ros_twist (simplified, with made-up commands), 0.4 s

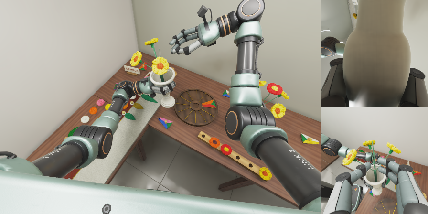R 597 11 486, -11 88 -46, 99 10 -3, 14, tips 0 -16 145, 12 15 146, -12 15 146. L 591 11 327, 11 -94 31, 99 11 -1, 42, tips 0 34 143, 12 -22 143, -12 -29 144. Base. Camera 126 8 823, 54 6 -84, 12 -99 0

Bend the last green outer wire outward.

right_twist: {linear: {x: -0.004, y: 0.024, z: -0.011}, angular: {x: 0.00, y: 0.00, z: 0.00}}
right_gripper: {position: 0.015}
right_thumb: {thumb_x: 0.000, thumb_y: 0.000, thumb_z: 0.000}
right_index: {index_x: 0.000, index_y: 0.000, index_z: 0.000}
right_middle: {middle_x: 0.000, middle_y: 0.000, middle_z: 0.000}
left_twist: {linear: {x: 0.000, y: 0.001, z: 0.000}, angular: {x: 0.00, y: 0.00, z: 0.00}}
left_gripper: {position: 0.028}
left_thumb: {thumb_x: 0.000, thumb_y: 0.000, thumb_z: 0.000}
left_index: {index_x: 0.000, index_y: 0.000, index_z: 0.000}
left_middle: {middle_x: 0.000, middle_y: 0.000, middle_z: 0.000}
cmd_vel: {linear: {x: 0.000, y: 0.000}, angular: {z: 0.000}}
